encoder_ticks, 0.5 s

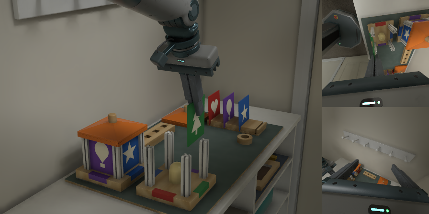R joints 68 25 -33 140 -122 100 43, 549 -35 623, 65 58 -50, 66 -75 0, 128. L joints 87 73 -119 138 63 -48 4, 398 270 236, 15 -35 -93, 92 40 0, 2. Torso joints 875. Camera -307 895 577, 76 -56 -34, -60 -80 -1
2817,2332,1675,3637,658,3187,2539,128,3035,2875,694,3617,2762,1505,2098,2,875

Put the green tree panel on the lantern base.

2817,2332,1675,3637,658,3188,2541,128,3025,2874,692,3612,2749,1508,2101,0,875
